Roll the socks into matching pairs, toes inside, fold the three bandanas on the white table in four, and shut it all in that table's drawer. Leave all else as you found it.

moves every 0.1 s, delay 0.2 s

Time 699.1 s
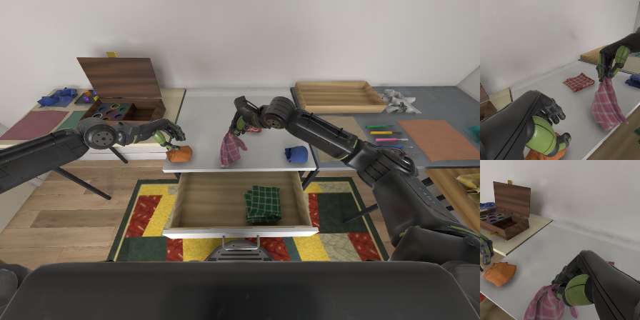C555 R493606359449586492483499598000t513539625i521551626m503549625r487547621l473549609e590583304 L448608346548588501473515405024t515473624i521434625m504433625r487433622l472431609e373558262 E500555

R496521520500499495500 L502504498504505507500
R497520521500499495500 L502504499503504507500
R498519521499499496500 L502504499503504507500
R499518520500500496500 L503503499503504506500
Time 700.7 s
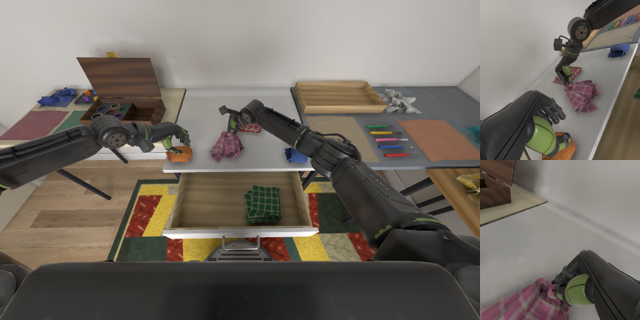C555 R490634388469595493481501598000t513539625i521551626m503549625r487547621l473549609e562582311 L450613346522597506447517417024t515473624i521434625m504433625r487433622l472431609e375559267 E500555

hold
R501501499i499487495m501496498 Lt500503500i500497500m500497500r500497500l500497500
Rt503513495i500494497m501502499r500506501l498505501
Rt502497498i500509501m501511500r500513501l498514501
Rt501486499i499517500m500519500r500516500l499521501
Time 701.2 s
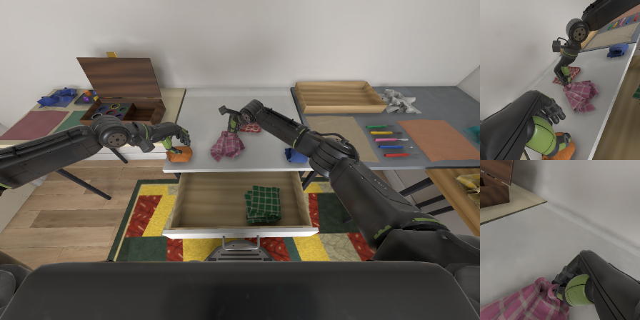C555 R490634389470595494481500598000t513539625i521551626m503549625r487547621l473549609e562582311 L450613346522597506447517417025t515473624i521434625m504433625r487433622l472431609e375559268 E500555

Rt502485499i499518500r500517500l501516500
Ri499515499
Rt500495500i500507498m500504500r500507500l501504499
Ri500502499
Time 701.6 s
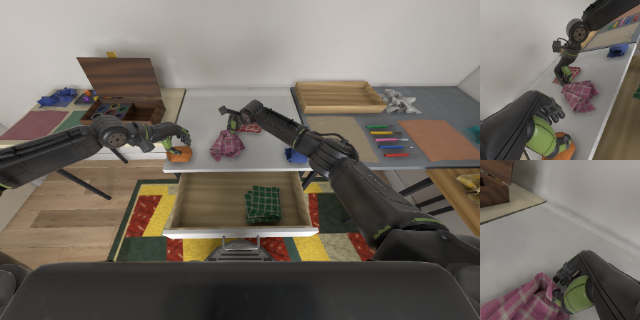C555 R490634389470595494481500598020t515529624i521563627m504566625r487563622l472568610e562582311 L450613346522597506447517417030t515476624i521431625m504430625r487430622l472428609e375559268 E500555

Rl500501500 L501500499501500501500
hold
hold
L501501499
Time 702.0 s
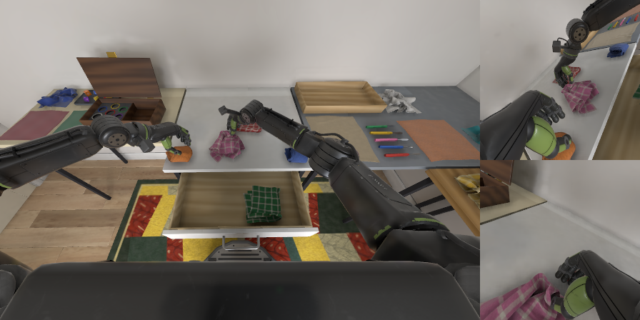C555 R490634389470595494481500598031t515524624i521570625m504570625r487570622l473572609e562582311 L450613346521598506446517417030t515476624i521431625m504430625r487430622l472428609e375559268 E500555

R501499499
R502492500501498498500 L502502500500502501500
R502484502501497496500 L504502501501505502500
R503482502501495495500 L505502502501506503500
R505483500502494496500 L505503503501507503500
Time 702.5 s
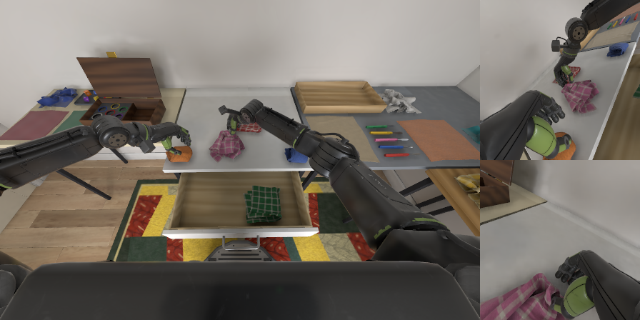C555 R490633389471595494480500598031t515524624i521570625m504570625r487570622l473572609e562581312 L450614346521598506445517418030t515476624i521431625m504430625r487430622l472428609e376559268 E500555

R510485498503492496500 L507504503501507504500
R515486497503490496500e515489503 L509504503502508504500
R521486494503488497500 L510504504502509504500
R527486491503487497500 L511504505501509505500
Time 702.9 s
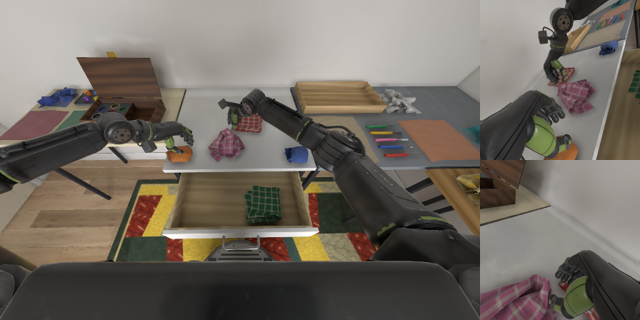C555 R492626390478597495472499596031t515524624i521570625m504570625r487570622l473572609e564577313 L452615347517598506437515424030t515476624i521431625m504430625r487430622l472428609e377560271 E500555

R532488489504487496500 L514505506501510505500
R535490487504486496500 L516506507501511505500
R535494485504485496500 L516507508501511505500
R533497484504484497500 L518507508502511505500
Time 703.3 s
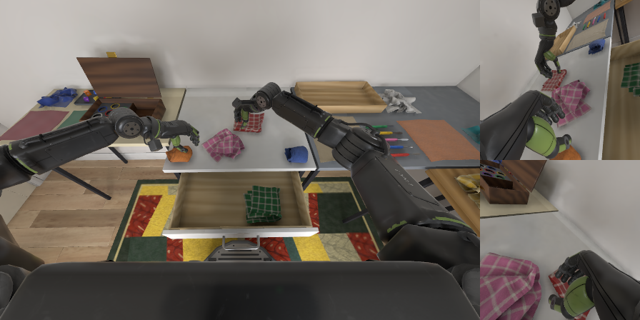C555 R503620387484599497455496589031t515524624i521570625m504570625r487570622l473572609e576575312 L456616350511599506426512434030t515476624i521431625m504430625r487430622l472428609e381561278 E500555

R532500482504484497500 L520508509502511504500
R532501480504484498500e532497485 L522508510502512504500e520502524
R529501479504485498500 L523509511502511504500
R525500479504486498500 L522509511502510503500
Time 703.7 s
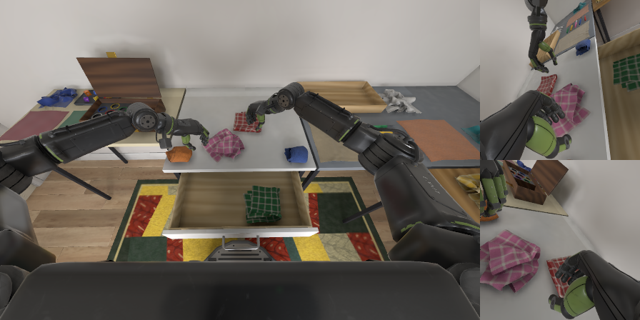C555 R518618381490600500435493576031t515524624i521570625m504570625r487570622l473572609e591575307 L463620354505600506415508448030t515476624i521431625m504430625r487430622l472428609e387564286 E500555

R519501481503487498500 L519511509501509503500
R514501483502488499500 L517511508502508503500
R509500486501490500500 L515513507501507503500
R506500488500492500500 L512515507501506502500
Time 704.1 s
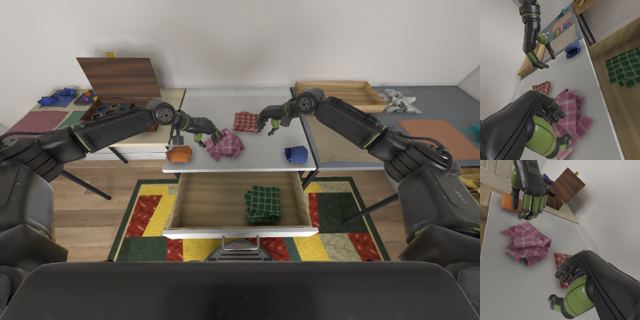C555 R528618373493600505420491560031t515524624i521570625m504570625r487570622l473572609e602574300 L472623359501600507408504462030t515476624i521431625m504430625r487430622l472428609e395565295 E500555

R504501490499493500500 L511515506501505502500
R503501491499494500500 L510514505501504502500
R502501494 L506509503
hold
